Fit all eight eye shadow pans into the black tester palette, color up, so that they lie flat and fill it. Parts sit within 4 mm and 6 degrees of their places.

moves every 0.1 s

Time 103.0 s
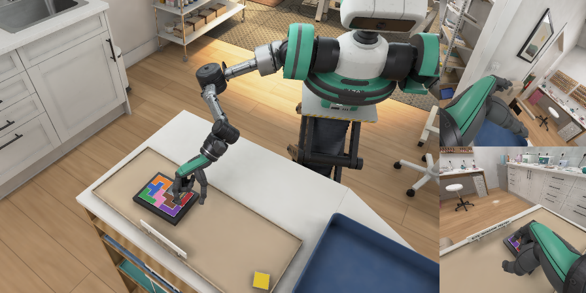C547 R477692380504582442400499492031t515514625i515578626m506543574r490540566l479539559e489666495 L624603369423528443445514582096t515512623i521394624m504394625r487393622l472396602e702658419

R534500459499469500500m500500501
R533501459499470499500
R533501459499470499500r501500500
R534502459498470499500
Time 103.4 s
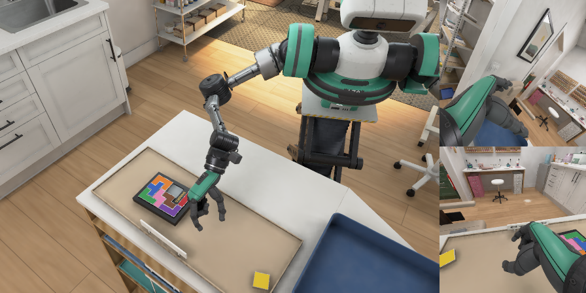C547 R492693363529581449413500451032t515514625i515579626m506543575r490540566l478539559e492671485 L624603369423528443444514582096t515512623i521394624m504394625r487393622l472396602e702658419

R534503459498470500500
R534504459499470500500
R534504459499470499500
R535506458499470499500
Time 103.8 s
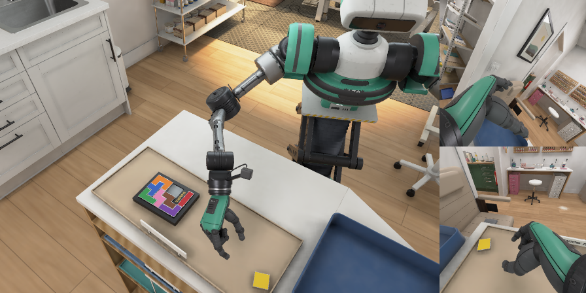C547 R507695347549580466442501419032t515514625i515579626m506543575r490540566l479539559e499674469 L624603369423528443444514582096t515512623i521394624m504394625r487393622l472396602e702658419

R534507458499470500500
R531508463499474500500
R526509470499479500500
R519510480500486500500
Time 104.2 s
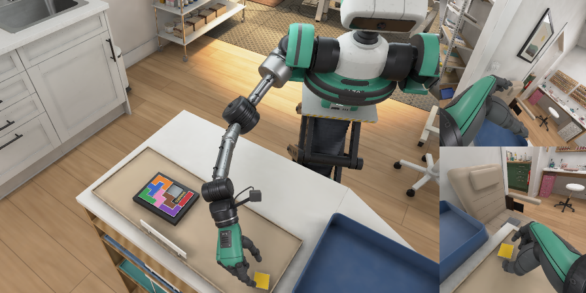C547 R519698333558580484474500403032t515514625i515579626m506543575r490540566l479539559e513669448 L624603369423528443444514582096t515512623i521394624m504394625r487393622l472396602e702658419

R512508487500492500500
R505506494
hold
hold
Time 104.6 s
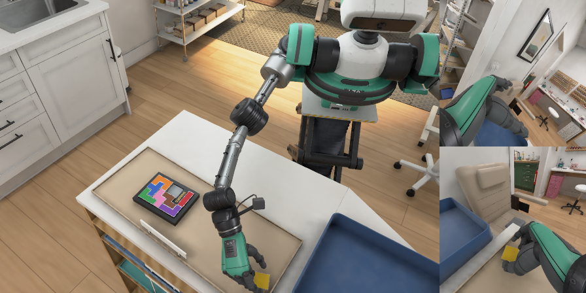C547 R521700330558580487478500402032t515514625i515579626m506543575r490540566l479539559e519665442 L624603369423528443445514582096t515512623i521394624m504394625r487393622l472396602e702658419

hold
R500501500
hold
hold
hold
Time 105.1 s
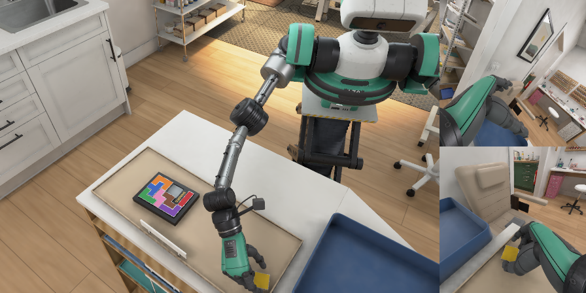C547 R521701330558580487478500402032t515514625i515579626m506543575r490540566l479539559e519665442 L624603369423528443445514582096t515512623i521394624m504394625r487393622l472396602e702658419

R500501501500499500500
R500503501
R500504501
R501505501499500500500
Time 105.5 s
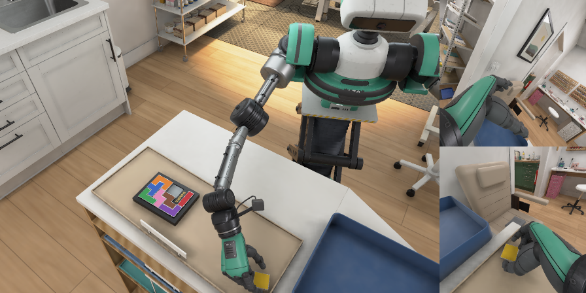C547 R521702331558580487479500402032t515514625i515579626m506543575r490540566l479539559e519665442 L624603369423528443445514582096t515512623i521394624m504394625r487393622l472396602e702658419

R501505501
R500505500
R499504500
R500504500
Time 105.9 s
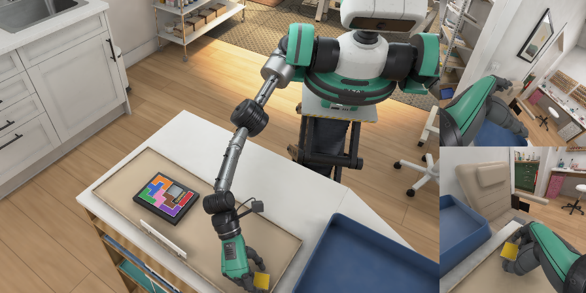C547 R521704331558580487479499402032t515514625i515579626m506543575r490540566l479539559e520666442 L624603369423528443445514582096t515512623i521394624m504394625r487393622l472396602e702658419

R500503500
R500503500
R500499500
R501499500
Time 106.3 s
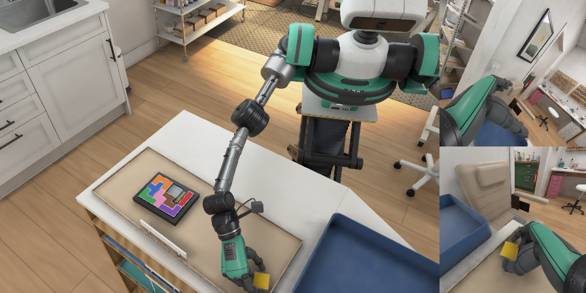C547 R521705331559580487479499402032t515514625i515579626m506543575r490540566l479539559e520666442 L624603369423528443445514582096t515512623i521394624m504394625r487393622l472396602e702658419

hold
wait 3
Rt500503500i500496500
R500499500t500505500i500495500
Rt500505500i500494500
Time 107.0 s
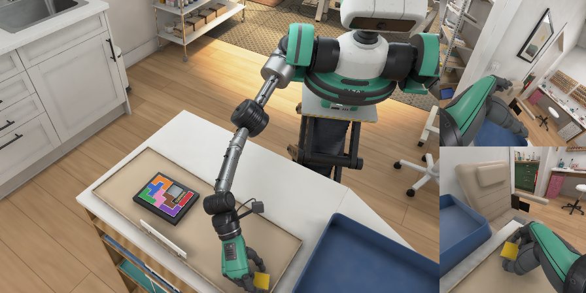C547 R521705331558580487479499402028t515516625i515576626m506543575r490540566l479539559e520666442 L624603369423528443445514582096t515512623i521394624m504394625r487393622l472396602e702658419

R500498501t500505500i500494500
R500499501t500505500i500494500
Rt500504500i500493500
Rt500503499i500496499m500500499
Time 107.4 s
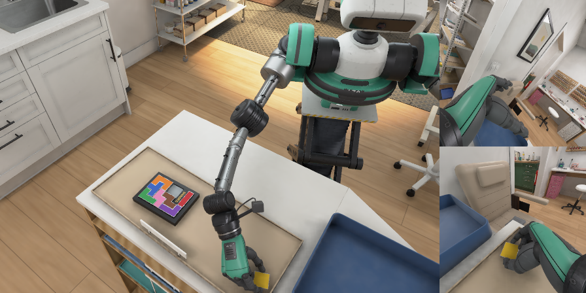C547 R521705331558580487479499402022t515520625i515571626m506543575r490540566l479539559e520667442 L624603369423528443445514582096t515512623i521394624m504394625r487393622l472396602e702658419

Rt500506499i500493498m500500497r500500498l500500498
Ri501494498r500500497
Rt501508499i501492499m500500497l501500497
Ri501493499m500500497r500500497
Rt500507499m500500497r500500497l501501498
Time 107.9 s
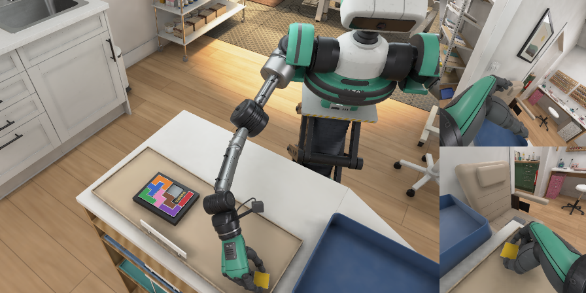C547 R521705331558580487479499402021t515521625i515571626m506543570r491540563l479539556e520667442 L624603369423528443445514582096t515512623i521394624m504394625r487393622l472396602e702658419

R499498501
R494493506m500500497r499501498l500501498
R488487513500501500500
R478485525500503500500
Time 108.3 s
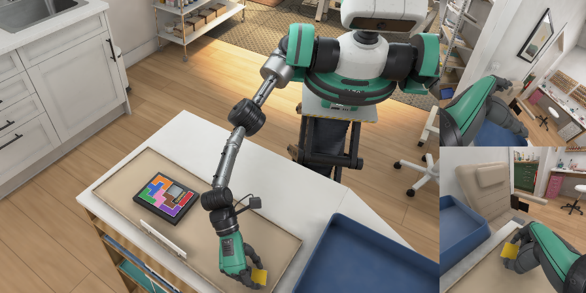C547 R519702333558580486478499402021t515520625i515570626m506544567r490541560l479541554e516668445 L624603369423528443445514582096t515512623i521394624m504394625r487393622l472396602e702658419

R470485535500504499500
R465488540500505499500
R465490540500505499500
R465492539500505500500
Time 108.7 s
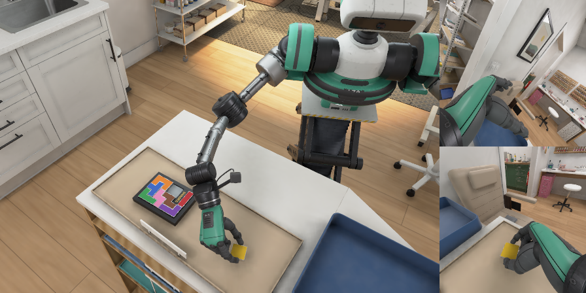C547 R506697349557580482471499404021t515520625i515570626m506543566r490541560l479541554e504673462 L624603369423528443445514582096t515512623i521394624m504394625r487393622l472396602e702658419

R465492539500505500500
R465493540501506500500
R465495540501506499500e479491541
R465496540500506499500
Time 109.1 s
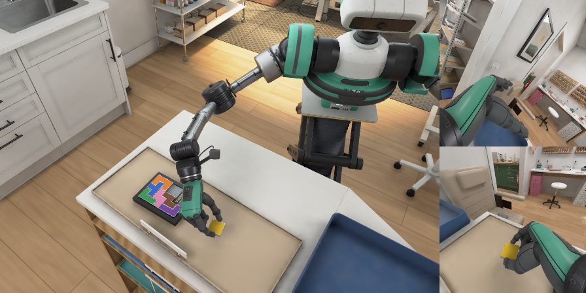C547 R491694365555580477463499407021t515520625i515570626m506543566r490541560l479541554e494672479 L624603369423528443445514582096t515512623i521394624m504394625r487393622l472396602e702658419

R465497540500505500500
R465498540500505500500
R464498540500506500500
R465500541501506500500
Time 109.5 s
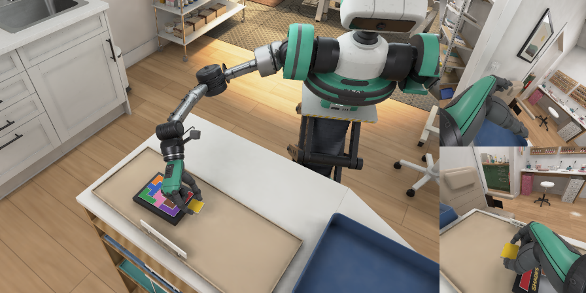C547 R476693381553580472455499411021t515520625i515570626m506543566r490541560l479541554e488665496 L624603369423528443445514582096t515512623i521394624m504394625r487393622l472396602e702658419

R466501540501505500500
R470504535500505499500
R475506529500504499500
R482508521501503500500
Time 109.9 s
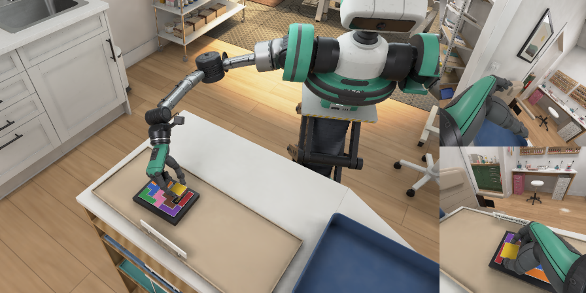C547 R463694396551580468449499414021t515520625i515570626m506543566r490541560l479541554e488661508 L624603369423528443445514582096t515512623i521394624m504394625r487393622l472396602e702658419

R489508513
R495506506
R498504502
R500502501
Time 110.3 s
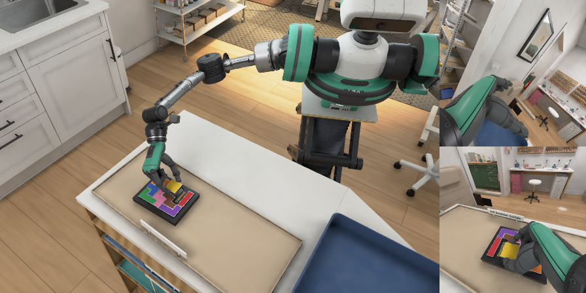C547 R460697399551580468448499415021t515520625i515570626m506543566r490541560l479541554e488663509 L624603369423528443445514582096t515512623i521394624m504394625r487393622l472396602e702658419

hold
hold
R500500500
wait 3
R501501500501501499500
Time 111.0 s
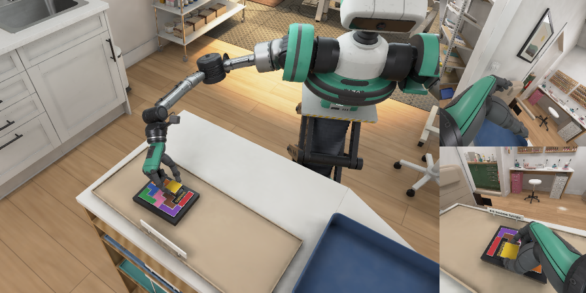C547 R460697399551580469448500415021t515520625i515570626m506543566r490541560l479541554e488663509 L624603369423528443445514582096t515512623i521394624m504394625r487393622l472396602e702658419

R501503500
R501503500501501499500
hold
hold
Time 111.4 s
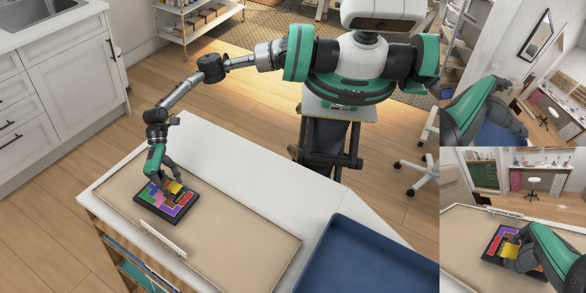C547 R460698399551580469446502416021t515520625i515570626m506543566r490541560l479541554e488663509 L624603369423528443445514582096t515512623i521394624m504394625r487393622l472396602e702658419

R500500501t501505499i500495499r500501499
R500501501t500502500i500498500r500501500
Rt500499500i500501500r500500501
Rt500499500i500501500r500499500
R500499500t500498500i500502500
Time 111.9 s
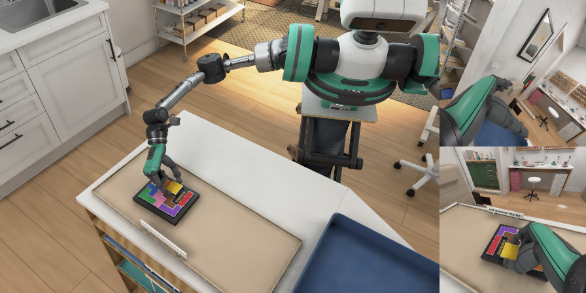C547 R460699400551580469446502416024t515519625i515572626m506543566r490541560l479541554e488664509 L624603369423528443445514582096t515512623i521394624m504394625r487393622l472396602e702658419

Rt500498500i500502500
Rt500496500i500505500m500500503r500500502l500500502
Rt500498500m500500505l500498503
Rm500500506
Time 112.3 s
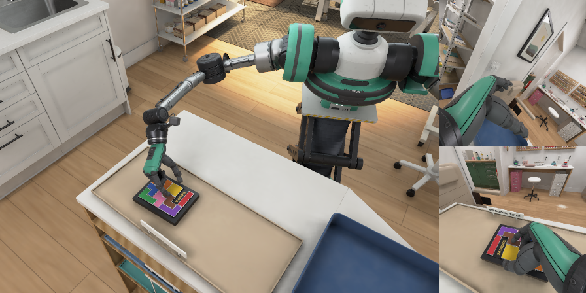C547 R460698399551580469446502416029t514516625i515576626m506543569r490540561l478540556e488663509 L624603369423528443445514582096t515512623i521394624m504394625r487393622l472396602e702658419

Rt500501500r500500502l501499503
R500499500t500499500i500501500m500500503r500500502
R500495500t500494500i500507500r500500502
R500491500t500488500i500512500r500500502l500500501
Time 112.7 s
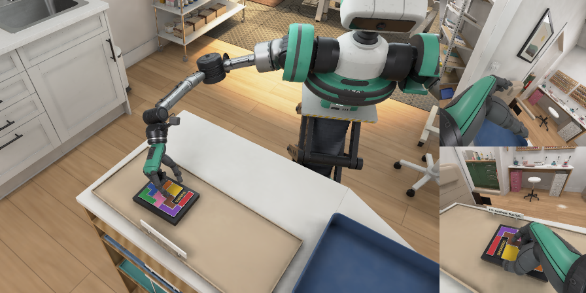C547 R460698399551580469446502416032t514515625i515579626m506543574r490540564l479539558e488663509 L624603369423528443445514582096t515512623i521394624m504394625r487393622l472396602e702658419

R501487501t500486500i500514500r500500502l500500501
R502483504500501500500r500500502
R504476510500504500500
R505470516500508500500t501498500
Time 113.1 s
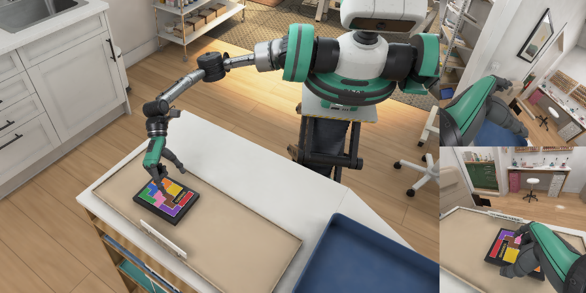C547 R461690401551580467444501417052t514501625i515593626m506543574r490540566l479539559e489663512 L624603369423528443445514582096t515512623i521394624m504394625r487393622l472396602e702658419

R507469521501511500500
R507470524501513500500
R508473525500514500500
R508474525500514500500
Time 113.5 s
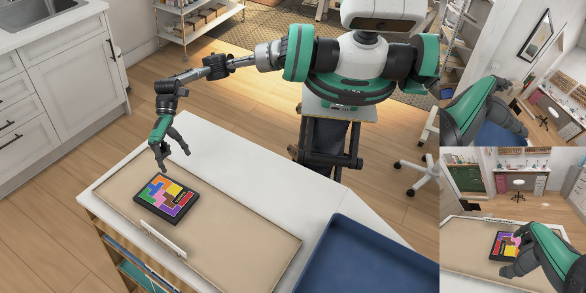C547 R464678410543580459430501429053t515500625i515593626m506543574r490540566l479539559e493669520 L624603369423528443445514582096t515512623i521394624m504394625r487393622l472396602e702658419

R508476526500514500500
R508478525500514500500
R508482522500513499500
R507486519501511499500
